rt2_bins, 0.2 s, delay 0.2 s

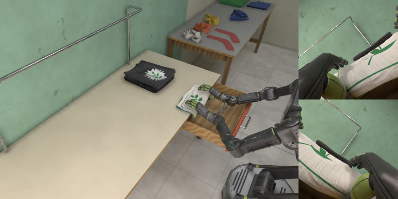R 648 -148 796, 84 7 -54, 54 4 84, 96, tips 15 -12 123, 21 106 124, 4 106 125, -13 106 122, -28 104 102. L 652 47 797, 84 -7 -54, -54 5 -84, 96, tips 15 13 123, 21 -104 125, 4 -106 125, -13 -107 122, -28 -104 102. Base. Camera 205 1360 1968, 40 -66 -63, -84 -54 3

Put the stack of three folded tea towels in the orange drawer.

0 126 128 129 128 128 128 39 128 141 128 128 115 128 128 118 128 128 118 128 128 121 132 126 128 129 128 128 128 38 128 114 129 128 139 129 128 138 128 128 137 128 128 135 132 128 128 128
